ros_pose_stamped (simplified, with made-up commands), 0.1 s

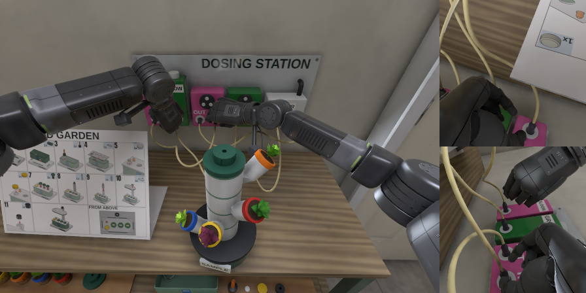R 695 12 205, 71 23 -66, 1 94 35, 13, tips 15 27 124, 15 67 126, 6 43 74, -10 40 66, -21 39 59. L 665 194 229, 73 54 -42, 4 58 82, 12, tips 15 -27 124, 16 -67 125, 6 -43 74, -10 -41 66, -21 -39 60. Base. Head 0 33. Camera 126 1 548, 79 0 -61, 0 -100 0
right_pose: {position: {x: 0.6951, y: 0.0115, z: 0.2052}, orientation: {x: 0.074, y: 0.908, z: 0.159, w: 0.380}}
right_gripper: {position: 0.0132}
right_thumb: {thumb_x: 0.0152, thumb_y: 0.0270, thumb_z: 0.1241}
right_index: {index_x: 0.0154, index_y: 0.0671, index_z: 0.1258}
right_middle: {middle_x: 0.0064, middle_y: 0.0433, middle_z: 0.0741}
right_ring: {ring_x: -0.0097, ring_y: 0.0399, ring_z: 0.0658}
right_little: {little_x: -0.0215, little_y: 0.0390, little_z: 0.0593}
left_pose: {position: {x: 0.6649, y: 0.1935, z: 0.2294}, orientation: {x: 0.198, y: 0.819, z: 0.415, w: 0.343}}
left_gripper: {position: 0.0125}
left_thumb: {thumb_x: 0.0149, thumb_y: -0.0275, thumb_z: 0.1243}
left_index: {index_x: 0.0155, index_y: -0.0666, index_z: 0.1252}
left_middle: {middle_x: 0.0063, middle_y: -0.0434, middle_z: 0.0741}
left_ring: {ring_x: -0.0101, ring_y: -0.0406, ring_z: 0.0659}
left_little: {little_x: -0.0215, little_y: -0.0392, little_z: 0.0598}
base: {forward: 0.0000, left: 0.0000, turn_left: 0.000}
head: {pan: 0.000, tilt: 0.577}

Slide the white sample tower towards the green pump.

right_pose: {position: {x: 0.6775, y: 0.0006, z: 0.2299}, orientation: {x: 0.073, y: 0.909, z: 0.155, w: 0.380}}
right_gripper: {position: 0.0137}
right_thumb: {thumb_x: 0.0151, thumb_y: 0.0268, thumb_z: 0.1249}
right_index: {index_x: 0.0153, index_y: 0.0668, index_z: 0.1258}
right_middle: {middle_x: 0.0063, middle_y: 0.0434, middle_z: 0.0744}
right_ring: {ring_x: -0.0099, ring_y: 0.0399, ring_z: 0.0653}
right_little: {little_x: -0.0209, little_y: 0.0397, little_z: 0.0587}
left_pose: {position: {x: 0.6424, y: 0.1806, z: 0.2543}, orientation: {x: 0.228, y: 0.828, z: 0.380, w: 0.343}}
left_gripper: {position: 0.0124}
left_thumb: {thumb_x: 0.0148, thumb_y: -0.0272, thumb_z: 0.1243}
left_index: {index_x: 0.0154, index_y: -0.0663, index_z: 0.1251}
left_middle: {middle_x: 0.0063, middle_y: -0.0431, middle_z: 0.0736}
left_ring: {ring_x: -0.0101, ring_y: -0.0406, ring_z: 0.0652}
left_little: {little_x: -0.0213, little_y: -0.0393, little_z: 0.0595}
base: {forward: 0.0001, left: 0.0000, turn_left: 0.000}
